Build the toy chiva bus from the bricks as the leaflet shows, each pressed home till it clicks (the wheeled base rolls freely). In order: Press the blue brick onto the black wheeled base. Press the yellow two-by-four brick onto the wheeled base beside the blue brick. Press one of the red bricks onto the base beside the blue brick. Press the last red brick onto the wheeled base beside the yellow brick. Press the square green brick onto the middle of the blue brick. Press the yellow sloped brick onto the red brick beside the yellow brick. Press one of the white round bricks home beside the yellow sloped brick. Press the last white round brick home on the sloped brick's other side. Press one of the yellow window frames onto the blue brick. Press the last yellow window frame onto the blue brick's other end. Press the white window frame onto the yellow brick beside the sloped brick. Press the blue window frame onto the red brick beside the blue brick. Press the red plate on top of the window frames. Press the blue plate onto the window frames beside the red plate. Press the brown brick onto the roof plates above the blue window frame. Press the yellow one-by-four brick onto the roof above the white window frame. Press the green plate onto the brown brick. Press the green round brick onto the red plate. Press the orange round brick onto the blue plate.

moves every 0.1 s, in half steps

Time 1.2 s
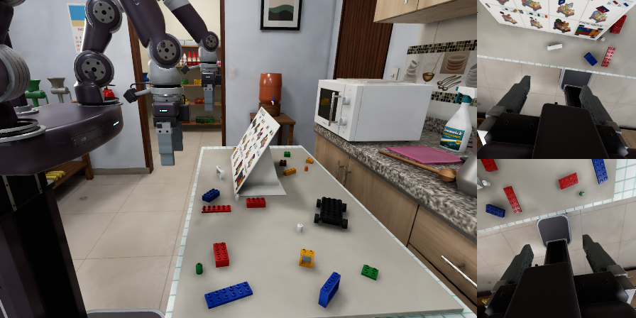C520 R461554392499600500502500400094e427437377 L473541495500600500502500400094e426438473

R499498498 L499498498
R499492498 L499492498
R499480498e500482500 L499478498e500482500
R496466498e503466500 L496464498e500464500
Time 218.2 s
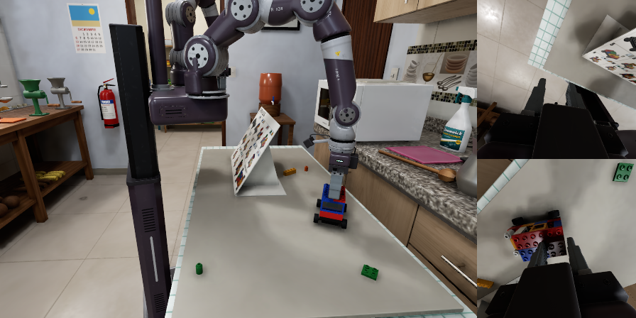C520 R570587412500600500462500407040e543466420 L480536589500600500532500405040e457425551

R502456557500510500500
R506476590500516500500
R509486608500518500500e515484572 Le500502500
R509490611502518499500
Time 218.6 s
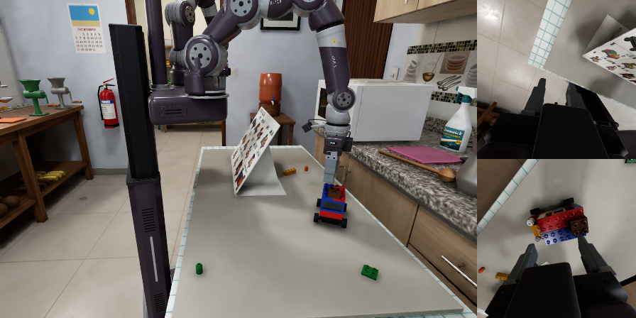C520 R571581428500600499453499412078e544459433 L479536589500600500532500405040e457425551

R506492611503518500500
R504496608503518500500
R499502609503518500500
R495508610502518499500
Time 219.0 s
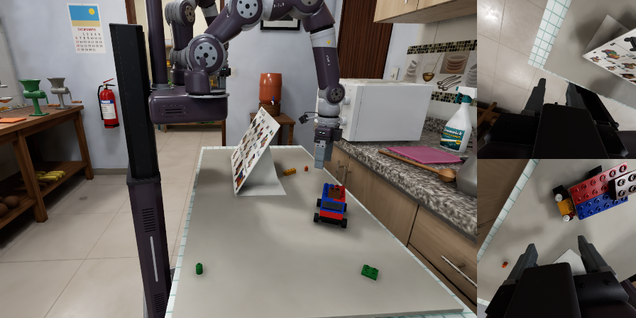C520 R572580452500600500442500419078e544459449 L479536589500600500532500405040e457425550

R489516610502518499500
R482524608503520500500
R477534602503520500500
R474538599503518500500
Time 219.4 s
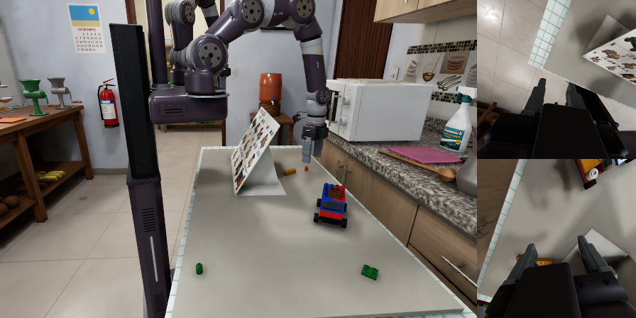C520 R569585474500600499431500428078e543463465 L479536589500600500532500405040e457425550

R469542598503518500500
R466544595503518500500
R466546595503518500500
R469544590502516499500
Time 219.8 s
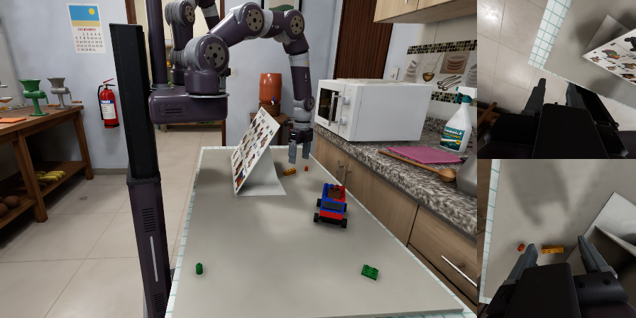C520 R562595495500600500422500438078e539473481 L479536589500600500532500405040e457425550

R473536573502514499500
R481526554503510500500
R488514529503506500500
hold
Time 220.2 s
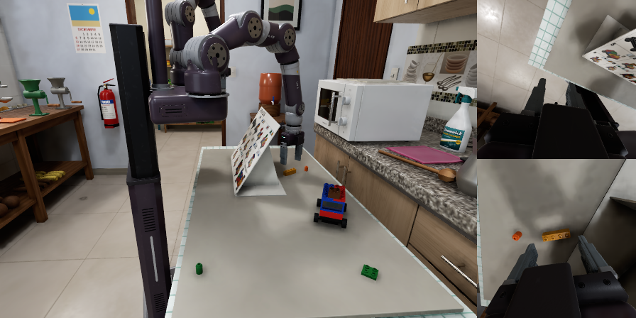C520 R558601507500600499417500444078e536479489 L479536589500600500532500405040e457425550

R499500498
hold
hold
hold
hold
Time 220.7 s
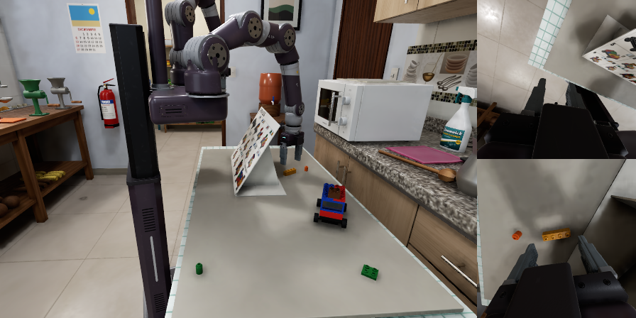C520 R558601507500600500417500444078e536479489 L479536589500600500532500405040e457425550

R500500497
hold
hold
hold
R500514497 Le496508493
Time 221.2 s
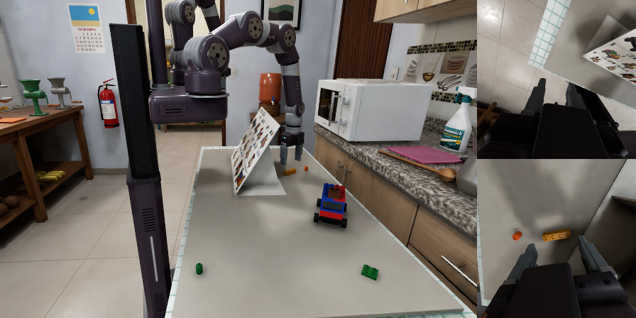C520 R558601507500600500417500444078e536480489 L479536589500600500532500405040e457425550

R499532496
R499538496
R500538497
R499536498
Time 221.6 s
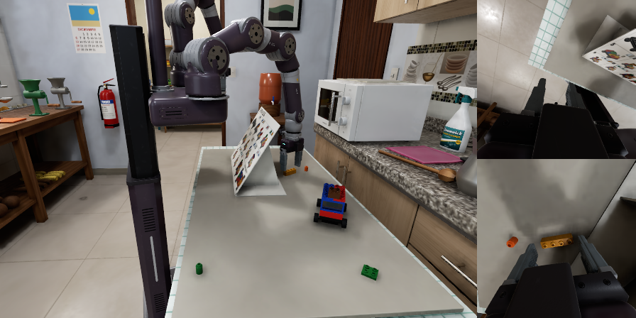C520 R558609507500600500417500444078e537487489 L479536589500600500532500405040e456426549

R499530498
R499516498
hold
hold
